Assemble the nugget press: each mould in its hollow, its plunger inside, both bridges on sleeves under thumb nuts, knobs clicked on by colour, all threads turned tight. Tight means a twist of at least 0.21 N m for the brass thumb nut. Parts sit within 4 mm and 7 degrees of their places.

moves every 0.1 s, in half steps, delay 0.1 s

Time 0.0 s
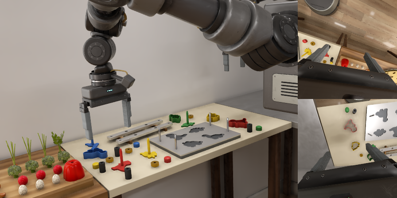C513 R594560614500600500423500437110e652474598 L467568454500600500423500437110e482475399

hold
B505500500
B517500500
B532500500
B545500500
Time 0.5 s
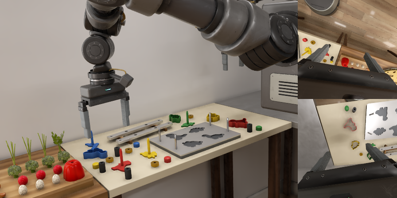C513 R592559617500600501423500437110e650474600 L465567456499600501423500437110e481475401

B552500500
B551500500
B543500500
B531500500
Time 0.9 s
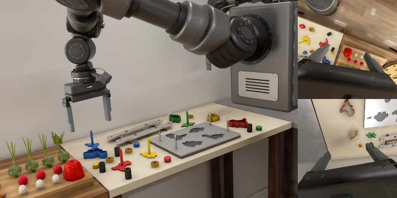C513 R576561636500600500423500437110e636474616 L449568475500600499423500437110e467475418

B514500500
hold
hold
hold
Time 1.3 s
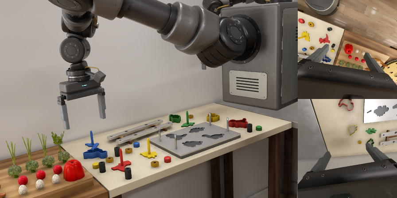C513 R574560639500600500423500437110e631474622 L446568479500600500423500437110e462475424

hold
hold
hold
L502498497
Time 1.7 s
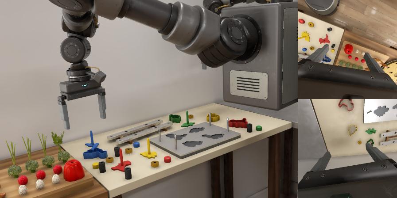C513 R574560639500600500423500437110e631474622 L446568479500600500423500437110e462475424

L503496495500504500500
L501498494503506499500
L500500493503508499500
L500500488503510499500
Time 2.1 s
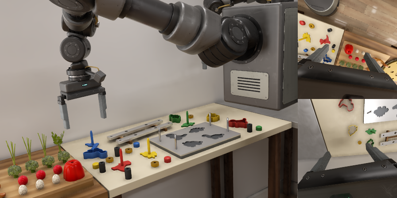C513 R574560639500600500423500437110e631474622 L447567478500600501421501439110e462475423

L501498487503514499500e509498482
L502496485504516498500e510498480
L505496484505520499500e509506473
L506500483505522499500e510512468
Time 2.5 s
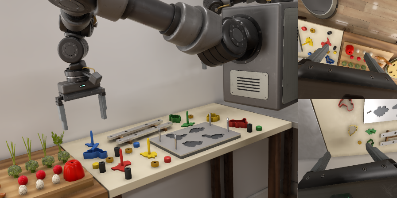C513 R574560639500600500423500437110e631474622 L447567475502600504415503448110e464476418

L506502483508524498500e511514469
L509502485509528496500
L513502487511532497500
L514506488511534497500e510526464
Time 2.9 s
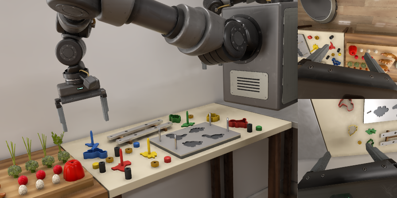C513 R574560639500600500423500437110e631474622 L449567471505599509406508466110e466479411

L517508491513536498500e511526467
L518510497514540499500
L522510502516546500500
L525512505519550500500
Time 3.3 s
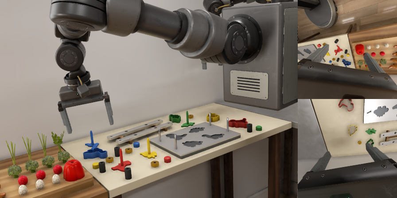C513 R574560639500600500423500437110e631474622 L452569470510598518401511495110e468486403

L528514512521552501500e504546474
L531514519524554503500e503554476
L534512525525558505500e500556481
L534510532526562507500e494554494
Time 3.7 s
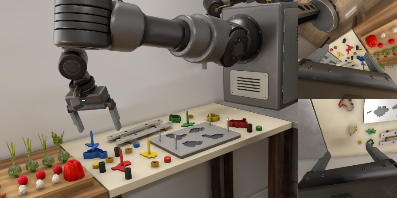C513 R574560639500600500423500437110e631474622 L458572473517594528407507536110e469495397

L537510539528566508500e490552501
L539508544529568510500e485552505
L541504548532570512500e484550511
L540500550533572515500e484546519
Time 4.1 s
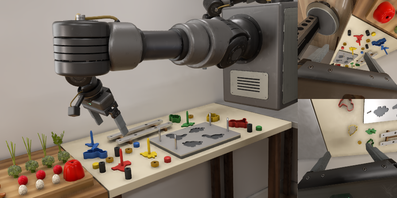C513 R574560639500600500423500437110e631474622 L467574482528589536435489575110e467507397

L543496554535574519500e480544525
L544492552535576519500e477540531
L544486555536578522500e475530538
L543484554537578524500e474516543
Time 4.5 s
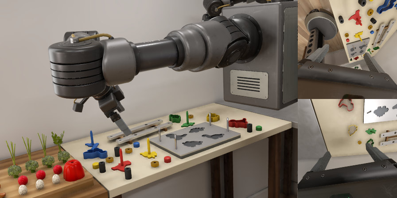C513 R574559639500600500423500437110e631474622 L476573493538583541487461591110e463516403

L542482551538580525500e471510548
L541478548537582527500e473500554
L540478543536580529500e472492555
L537474536535580531500e476486556
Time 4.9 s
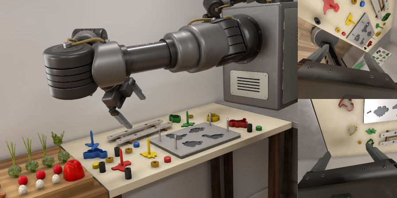C513 R574560639500600500423500437110e631474622 L485569503546580538546442567110e457519414

L534474529534578529500e475480553
L531474526533578531500e478470552
L524476522530578532500e481460554
L520476517528576531500e488452551
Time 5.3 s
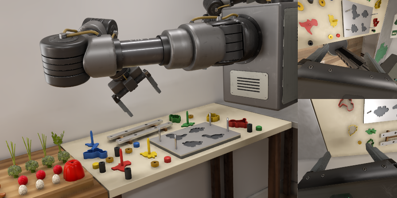C513 R574560639500600500423500437110e631474622 L492564509547583530584447513110e452514425

L517476510524574531500e489446545
L511476504522572529500e495442539
L506476501519570530500e500440539
L501476498517566529500e505438534
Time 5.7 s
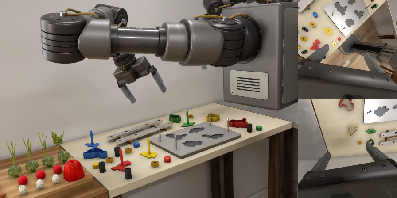C513 R574560639500600500423500437110e631474622 L495559511542588521585470457110e450503436

L499476495513564529500e508436530
L495476492510560527500e512432523
L492476490508556526500e516434519
L488476488507552523500e520440514
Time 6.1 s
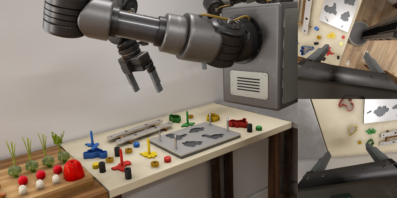C513 R574560639500600500423500437110e631474622 L494553510530594513560491420110e452489442

L485478486504548521500e522440511
L486478485501544522500e521442508
L486478485500540519500e523446504
L486478485499538518500e524450503
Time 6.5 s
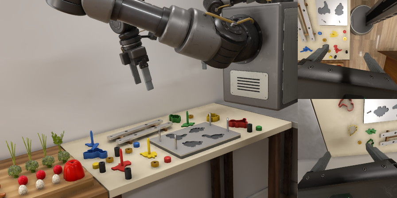C513 R574560639500600500423500437110e631474622 L491549507518598507530501405110e456476444

L485478486500534516500e525454501
L485480486498530515500e523460497
L486482485497526512500e522464499
L488484486498522511500e522470499
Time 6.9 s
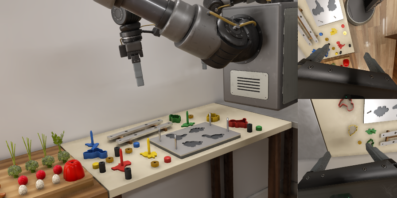C513 R574560639500600500423500437110e631474622 L488544504508600503505502400110e462467444

L490486489497518510500e517472499
L492488490498514508500e516478500
L495490492499512506500e513482498
L496494495498508503500e508488498
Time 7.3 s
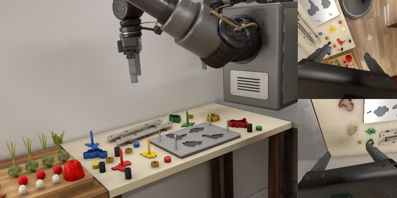C513 R574560639500600500423500437110e631474622 L486541502502600501492501400110e465461443

L498496496499504502500
hold
hold
R485500498500494500500
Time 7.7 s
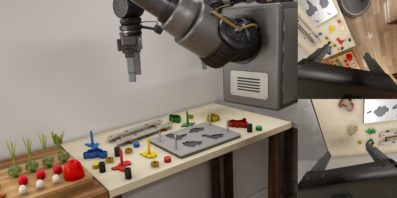C513 R574560639500600500423500437110e631474622 L485541501500600500489500401110e467459442

R466504498500486500467 L500500500
R444532497500478500500
R424564494500474500500
R405588495500472500500
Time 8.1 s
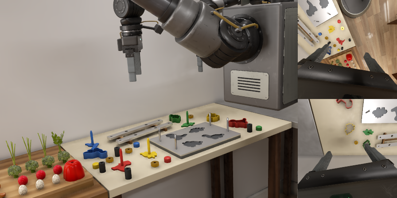C513 R565564638500600500431500428094e624476622 L485541501500600500489500401110e466459443

R388600496500470500500
R382606495502470501500
R383608493502470501500
R396608494502470501500e383610446
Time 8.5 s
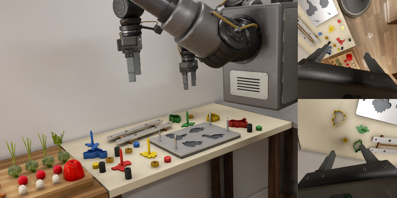C513 R542585638501600500448500415077e600491618 L485541501500600500489500401110e467459443

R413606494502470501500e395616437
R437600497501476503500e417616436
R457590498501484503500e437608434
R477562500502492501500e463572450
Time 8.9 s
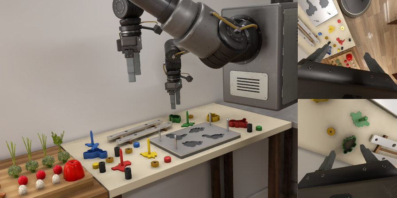C513 R525607637500600499465499406077e577515605 L485541501500600500489500401110e467459442

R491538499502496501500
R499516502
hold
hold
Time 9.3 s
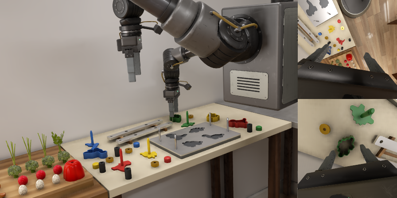C513 R523614636500600500468500405077e572525598 L485541501500600500489500401110e466459443

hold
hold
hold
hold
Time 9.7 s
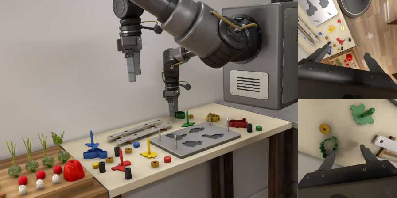C513 R523615636500600500468500405077e572525598 L485541501500600500489500401110e466459443

hold
R517498515500492500500
R533498531500484500504
R540498538500474500500
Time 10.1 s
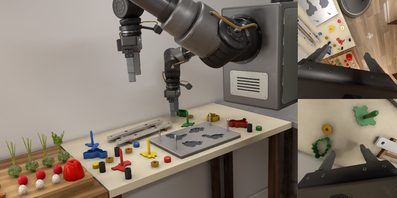C513 R525614638500600500471500404077e573525600 L485541501500600500489500401110e466459443

R541498536500468500500
R539498535500472500500e527496528
R536500533500480500500e522504522
R521500520500488500500e512504512
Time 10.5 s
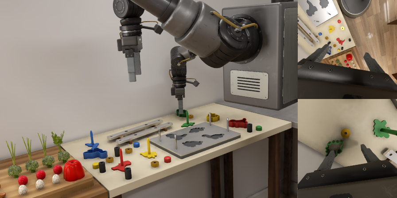C513 R534614646500600500491500400081e579522607 L485541501500600500489500401110e466459442

Re503504502
hold
R500500500
hold
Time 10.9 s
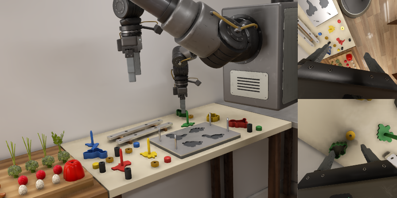C513 R536614648500600500495500400081e581523608 L485541501500600500489500401110e466459442

hold
hold
R517502487500492500500
R534502471500482500522
R552498456500472500500e585478565
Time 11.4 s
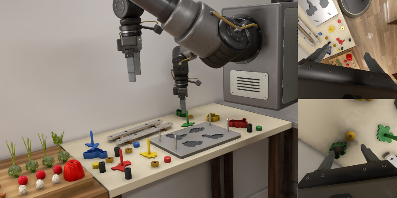C513 R537615647500600500497500400081e583522610 L485541501500600500489500401110e467459442

R569496443500464500500
R587498429500458500500
R601498414498458499500
R608500406498458499500
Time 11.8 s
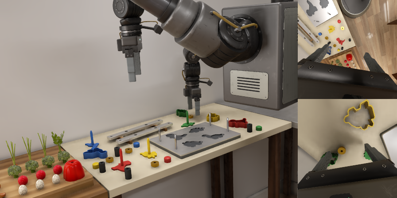C513 R551614635500600501522501402103e604517623 L485541501500600500489500401110e466459442

R609500404497458501500e595504532
R610502405498458499500
R611502408498460499500
R598502419497460498500
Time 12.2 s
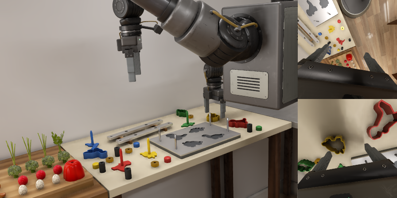C513 R573614615499600501551502414103e625516630 L485541501500600500489500401110e466459443

R581502432497460498500
R560502447499466497500
R543502463499476497500e509498501
R523502481
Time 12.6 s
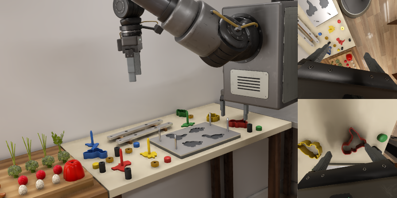C513 R590614601499600501573501431103e635517631 L485541501500600500489500401110e466459443

R508500495498496499500
hold
R500500500
hold
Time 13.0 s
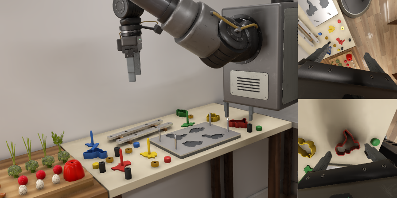C513 R593614598500600500577500436103e635517632 L485541501500600500489500401110e467459442

hold
hold
R500516500
R502530501
R502532501
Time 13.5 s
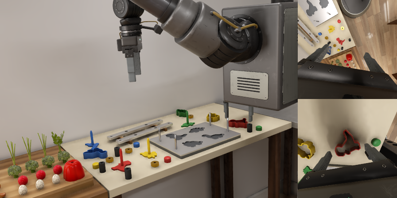C513 R593616598500600500576500435103e635518632 L485541501500600500489500401110e467459442

R500528500500500500477
R500518500
hold
hold
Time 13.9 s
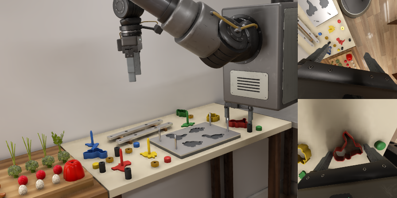C513 R593621598500600500576500436090e635522631 L485541501500600500489500401110e467459442

hold
hold
hold
R500500500500502500497
hold
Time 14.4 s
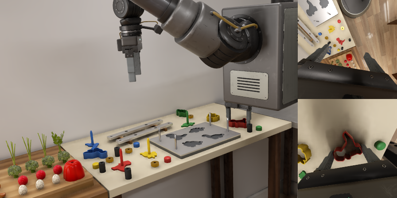C513 R593621598500600500576500435082e635522631 L485541501500600500489500401110e467459442

R501500498500500500500
hold
hold
hold
R492472498500502500500 L494494506500496500500
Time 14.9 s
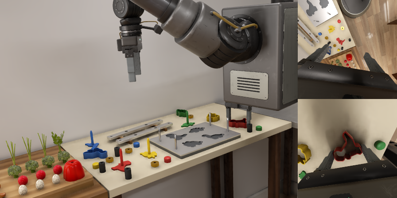C513 R593621598500600500576500435082e635523631 L485541501500600500489500401110e467459442

R481446493500506500500 L486496512500490500460
R462430486500510500500 L469520524500484500460
R445426479500512500500 L455550536500478500460
R423428473500514500500e421440483 L437574551500476500460e472534558
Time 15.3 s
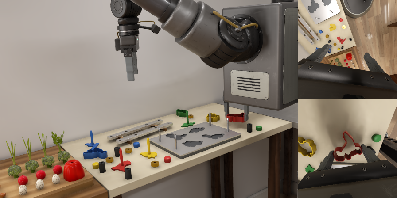C513 R589612597500600500573500432082e631516631 L482542504500600500496500400104e466460445

R408440466500514500500e406446474 L424590564500476500470
R395464461498514499500e395468465 L415598572502476501500
R389488456498514499500 L409600578502476501500e466576580
R385506454500514500500 L405602581501476503500e470584585
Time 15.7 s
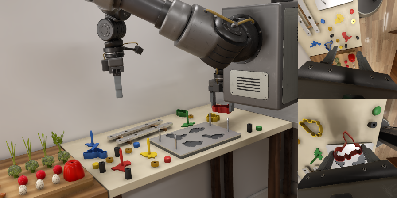C513 R570599590500600500566500425082e612505626 L467560517501600499514499401060e459469460

R383518453500512500500 L404606582501476503500
R384528456500512500500 L409606578503476502500e487588583
R384532456502514501500 L418610570503476502500e492598579
R393532457501514503500 L434608556502476501500
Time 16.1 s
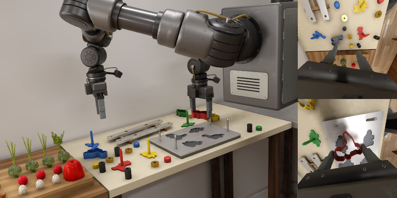C513 R545603580501600500558499419082e588509614 L447582534501600499531499405060e455487478

R403532460501514503500 L448606544502476501500
R422534470501514503500 L467598532501482503500
R439534477500514500500 L480588521501486503500
R459530487500510500500 L491562511
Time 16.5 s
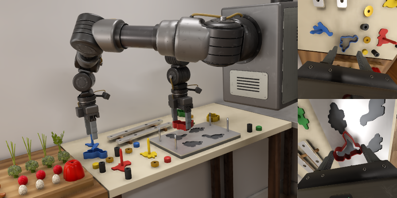C513 R524610572500600500549500413082e572516600 L436605543501600499547499411060e456506493

R475524492501508503500 L498536503
R489514496 L502516501
hold
hold
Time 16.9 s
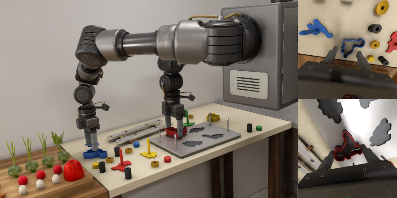C513 R518615570500600500543500410082e567521594 L435614545500600499549499413060e457513496

hold
hold
hold
hold
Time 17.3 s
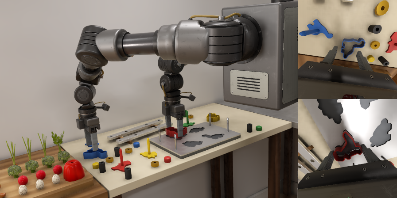C513 R518615570500600500543500410082e568521594 L435614545500600500549500413060e457513496

hold
hold
R502504501 L500514500
R502510501 L498528499
R500514500 L499532497
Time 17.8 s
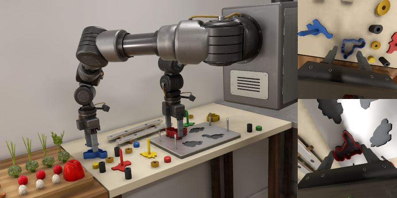C513 R518616570500600500543500410082e568521594 L435616545500600500549500413060e457514496

R500516500500498500500 L501528498
R500512500 L500516500
R501506498 L500504500502500501477
hold
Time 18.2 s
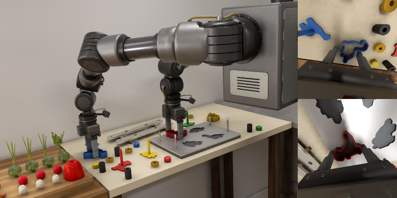C513 R518618570500600500544500410082e568523594 L434621545500600500549500413060e458518497

hold
R500502500
hold
L500500500
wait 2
R500502500500500500515 L500484500
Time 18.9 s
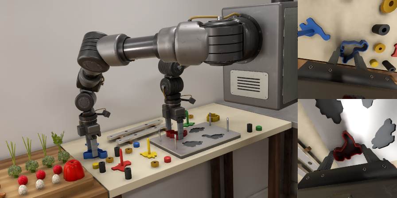C513 R518618570500600500544500410082e568523593 L435621544500600500549500413042e458518497

L502466501500496500500
L508454502500484500500
R502496501 L521452503498468499500
R502480501 L541454506498446499500
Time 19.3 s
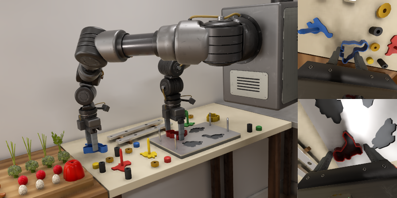C513 R518619570500600500544500410097e568523593 L436614545500600500556500417042e457514495

R502464501 L560460508500430500500
R508458507500492500500 L582466512500424500500
R516460516500480500486e511456521 L601468514500422500500
R530464532500468500500e525458532 L616472516500422500500e499500502
